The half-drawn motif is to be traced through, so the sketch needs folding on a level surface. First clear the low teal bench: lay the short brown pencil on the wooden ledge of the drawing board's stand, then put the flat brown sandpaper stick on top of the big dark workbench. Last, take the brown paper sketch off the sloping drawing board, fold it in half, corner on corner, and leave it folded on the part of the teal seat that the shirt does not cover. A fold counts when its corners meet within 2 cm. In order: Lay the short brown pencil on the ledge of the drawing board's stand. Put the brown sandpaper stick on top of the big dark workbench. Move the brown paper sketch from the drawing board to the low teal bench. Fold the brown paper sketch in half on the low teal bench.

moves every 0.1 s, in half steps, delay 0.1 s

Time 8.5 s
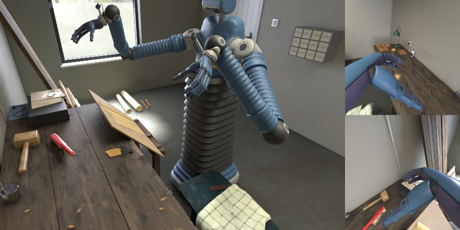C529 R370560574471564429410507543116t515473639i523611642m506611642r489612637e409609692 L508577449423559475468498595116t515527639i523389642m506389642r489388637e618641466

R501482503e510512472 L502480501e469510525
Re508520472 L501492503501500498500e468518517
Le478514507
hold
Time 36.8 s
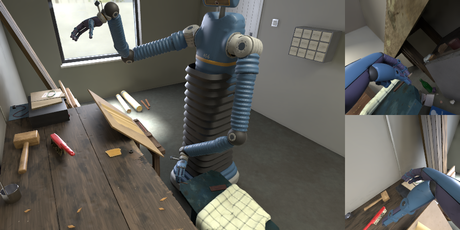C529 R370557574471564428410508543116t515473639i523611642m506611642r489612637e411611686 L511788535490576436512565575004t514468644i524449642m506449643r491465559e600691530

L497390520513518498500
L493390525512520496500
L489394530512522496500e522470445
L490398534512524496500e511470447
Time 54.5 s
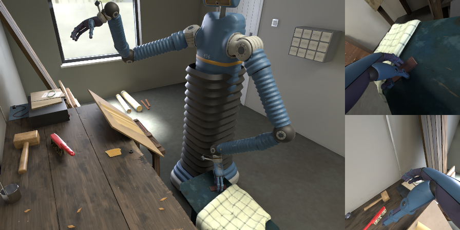C529 R370557574471564429410508543116t515473639i523611642m506611642r489612637e411611686 L577799541497600497479502598043t518448642i525391642m506388643r491476572e657673515

Lt499500500i499508501m500508500
Lt499501500i499508501m499508500
Lt499500500i499508501
Li500508501m500504501
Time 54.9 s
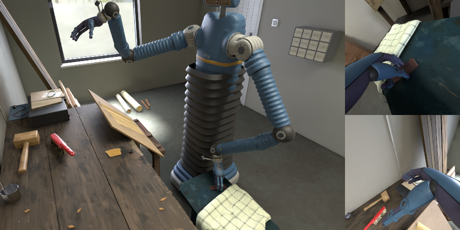C529 R370557574471564429410508543116t515473639i523611642m506611642r489612637e411611686 L577799541497600497479503598039t517450642i524398643m507396643r491476572e657673515

Lm500504501
Lt501496499i500505500
hold
L501500502
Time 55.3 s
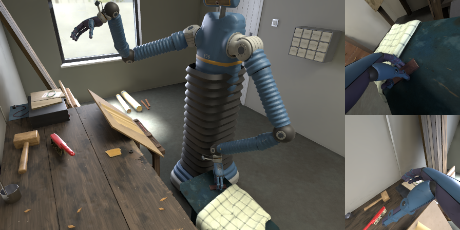C529 R370557574471564429410508543116t515473639i523611642m506611642r489612637e411611686 L577799541497600497479503598038t517453643i524401644m507398643r491476572e657673515

hold
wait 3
L501498502
L501496502
L501492502
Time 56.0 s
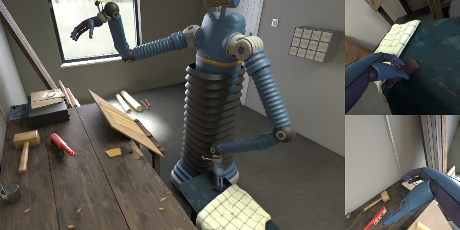C529 R370557574471564429410508543116t515473639i523611642m506611642r489612637e411611686 L577799541497600497479502598038t517453643i524401643m507399644r491476572e657673515

L499484498m500503500
L494470492500502500500t501493499m500504500
L489454485500506500500t502491499m500505500e503478470
L481432477501510502500t502489498m500505500e506466457
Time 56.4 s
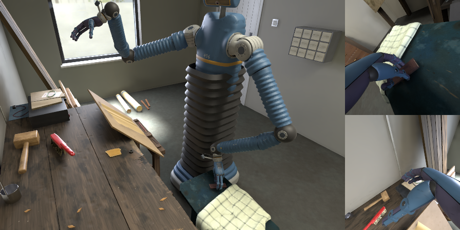C529 R370557574471564429410508543116t515473639i523611642m506611642r489612637e411611686 L576795540497600497480502598037t517453643i524401643m507399644r491476572e658672514

L475414466501514502500t502487497m500506500e510458449
L470408458496518501500t502484496e506456447
L468410452490522500500e500458448
L466414446484526502500e498458452
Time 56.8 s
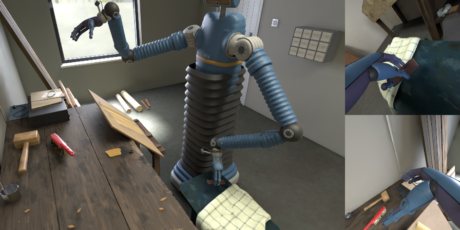C529 R370557574471564429410508543116t515473639i523611642m506611642r489612637e411611686 L571777533496600496491504600036t518451643i524399643m507399644r491476572e659663503

L465418441481526501500e497458455
L465420441480528502500e496458456
L462420441480528502500e497458458
L462420441480526502500e498456460
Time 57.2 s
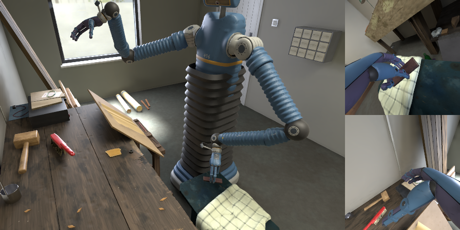C529 R370557574471564429410508543116t515473639i523611642m506611642r489612637e411611686 L563760519493598483511517598036t518450643i524399643m507399644r491476572e659654493

L462420441478526504500e499454461
L462420444478526504500e500454463
L457420444479526505500e500454466
L456420446479526508500e501452467
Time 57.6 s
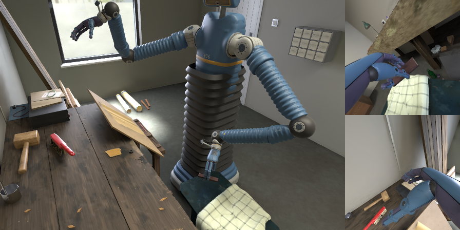C529 R370557574471564429410508543116t515473639i523611642m506611642r489612637e411611686 L554743506487595470529532590036t518450643i524399643m507399644r491476572e659644485

L455420448480524510500e502452469
L455422448480522510500
L453422448481522511500
L449422450481522511500
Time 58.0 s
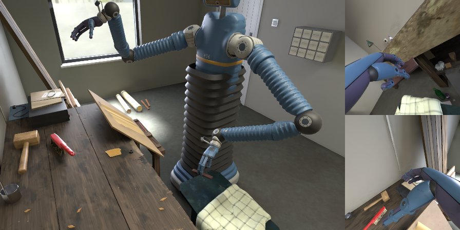C529 R370557574471564429410508543116t515473639i523611642m506611642r489612637e411611686 L543727494475588460542547578036t518450643i524399643m507399644r491476572e660634478

L448422451482522513500
L447422454482522513500
L446422453483522514500e498460480
L446424453485522513500e496458478
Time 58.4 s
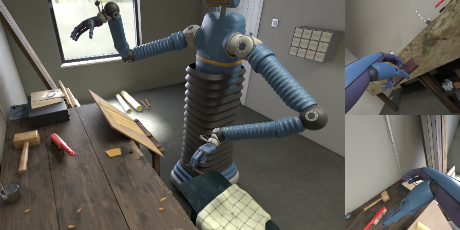C529 R370557574471564429410508543116t515473639i523611642m506611642r489612637e411611686 L531710483461580454548560564036t518450643i524399643m507399644r491476572e661625474

L445424451485520511500e496462481
L442424450489520508500e496466484
L439424450492520506500e493464483
L438428448496518501500
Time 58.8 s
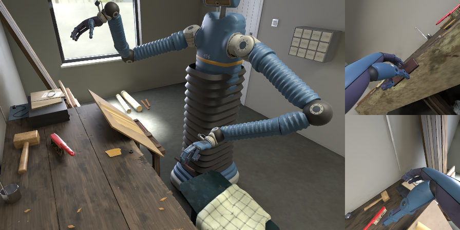C529 R370557574471564429410508543116t515473639i523611642m506611642r489612637e411611686 L518694472449573454553569550036t518450643i524399643m507399644r491476572e661616470

L434428446499516496500
L431434446506514491500
L427434444511514485500
L425442443516512478500e456472473
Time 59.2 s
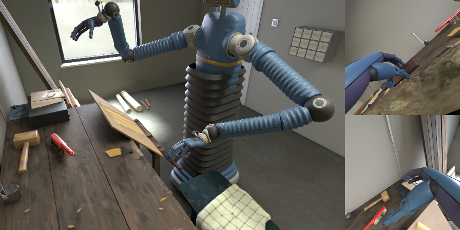C529 R370557574471564429410508543116t515473639i523611642m506611642r489612637e411611687 L504681460448576461561565545036t518450643i524399643m507399644r491476572e658609466

L423452444519510474500
L425470451520508473500
L431488456522506472500
L438506461522504469500
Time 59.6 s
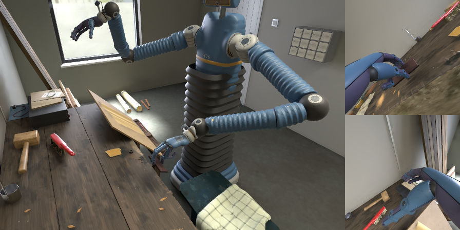C529 R370557574471564429410508543116t515473639i523611642m506611642r489612637e411611686 L488674449461589476575546547036t518450643i524399643m507399644r491476572e647604460

L444520466522504469500e408486475
L447528471522502469500e403488478
L450530472521500470500e404492483
L456536477517500476500
